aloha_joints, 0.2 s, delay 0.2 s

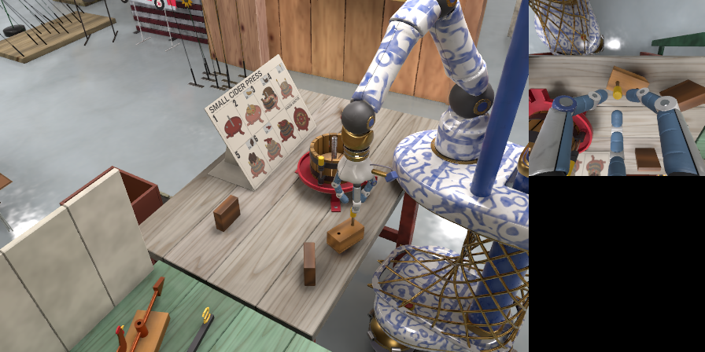R joints -53 23 26 112 -13 48 18, 170 398 130, -1 -1 -100, 38 93 -1, 32, tips 0 -24 146, 21 12 147, -20 12 147. Torso joints 520. Base. Camera -268 1154 914, 55 -55 -62, -75 -66 -8
[-0.925, 0.410, 0.449, 1.962, -0.226, 0.829, 0.310, 0.22, 0.000, -0.024, 0.146, 0.021, 0.012, 0.147, -0.020, 0.012, 0.147, 0.520, 0.000, 0.000, 0.000]

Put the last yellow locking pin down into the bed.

[-0.943, 0.457, 0.429, 1.984, -0.258, 0.762, 0.335, 0.23, 0.000, -0.023, 0.147, 0.021, 0.012, 0.147, -0.021, 0.012, 0.147, 0.520, 0.000, 0.000, 0.000]
